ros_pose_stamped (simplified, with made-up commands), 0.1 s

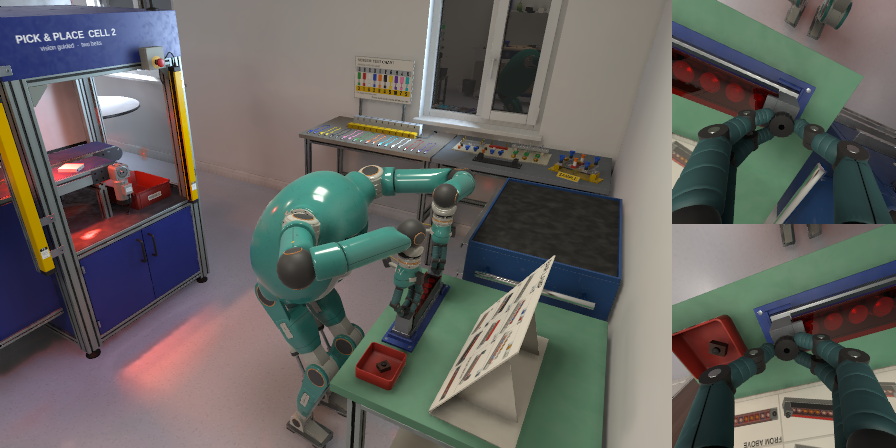R 438 -254 104, 1 1 -100, 24 97 1, 19, tips 0 -18 144, 12 19 146, -12 18 146. L 434 13 102, 1 0 -100, -37 93 -1, 19, tips 0 18 145, 12 -19 146, -12 -18 146. Base. Camera 773 -1203 874, -45 77 -46, 86 51 1
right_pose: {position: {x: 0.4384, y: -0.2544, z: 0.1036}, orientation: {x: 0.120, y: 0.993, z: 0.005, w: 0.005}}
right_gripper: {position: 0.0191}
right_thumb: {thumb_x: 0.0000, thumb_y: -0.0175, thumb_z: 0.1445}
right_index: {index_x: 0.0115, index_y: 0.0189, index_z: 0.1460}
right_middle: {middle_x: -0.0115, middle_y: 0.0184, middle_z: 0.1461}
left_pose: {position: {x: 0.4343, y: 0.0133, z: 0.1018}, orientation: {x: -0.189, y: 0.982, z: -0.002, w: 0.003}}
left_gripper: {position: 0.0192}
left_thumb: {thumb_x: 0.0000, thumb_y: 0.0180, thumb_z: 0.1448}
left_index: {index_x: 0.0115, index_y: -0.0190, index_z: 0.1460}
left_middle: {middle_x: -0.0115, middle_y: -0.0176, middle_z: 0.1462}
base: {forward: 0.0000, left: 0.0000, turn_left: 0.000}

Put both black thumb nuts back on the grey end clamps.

right_pose: {position: {x: 0.4395, y: -0.2548, z: 0.1025}, orientation: {x: -0.035, y: 0.999, z: 0.005, w: 0.006}}
right_gripper: {position: 0.0228}
right_thumb: {thumb_x: 0.0000, thumb_y: -0.0201, thumb_z: 0.1445}
right_index: {index_x: 0.0115, index_y: 0.0210, index_z: 0.1459}
right_middle: {middle_x: -0.0115, middle_y: 0.0204, middle_z: 0.1460}
left_pose: {position: {x: 0.4339, y: 0.0130, z: 0.1018}, orientation: {x: -0.338, y: 0.941, z: -0.002, w: 0.004}}
left_gripper: {position: 0.0232}
left_thumb: {thumb_x: 0.0000, thumb_y: 0.0205, thumb_z: 0.1448}
left_index: {index_x: 0.0115, index_y: -0.0216, index_z: 0.1460}
left_middle: {middle_x: -0.0115, middle_y: -0.0202, middle_z: 0.1462}
base: {forward: 0.0000, left: 0.0002, turn_left: 0.000}
